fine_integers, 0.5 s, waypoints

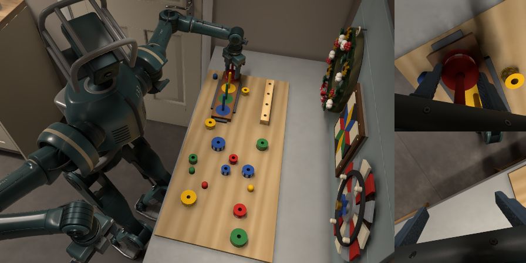R 291 -389 240, 0 0 -100, 0 100 0, 110. L 232 625 68, -1 0 -100, 91 -42 0, 57. Base. Camera 660 -532 1121, -30 56 -78, 88 48 0
29125,-38922,23970,6,-31412,2,11000,23189,62463,6841,26452,16937,-106,5680,0,0,0

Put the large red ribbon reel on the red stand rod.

29085,-38878,24010,11,-31419,8,11000,23182,62428,6233,26460,16931,-84,6780,36,-40,-5
